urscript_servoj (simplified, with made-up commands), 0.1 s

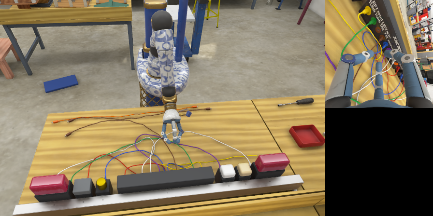R joints 6 35 9 132 5 -47 52, 608 11 113, 87 -1 -49, 25 -86 44, 29, tips 0 -22 147, 20 11 147, -19 12 147. Torso joints 526. Base. Camera 1208 -140 962, -69 10 -72, 12 99 2
servoj([0.1011, 0.6054, 0.1513, 2.3105, 0.0941, -0.8281, 0.9121])
rq_move(202)
set_thumb([0.000, -0.022, 0.147])
set_index([0.020, 0.011, 0.147])
set_middle([-0.019, 0.012, 0.147])
set_torso([0.526])
set_base([0.000, 0.000, 0.0000])

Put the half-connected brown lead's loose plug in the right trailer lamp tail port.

servoj([0.1010, 0.5935, 0.1525, 2.3334, 0.0966, -0.8367, 0.9130])
set_index([0.019, 0.012, 0.147])
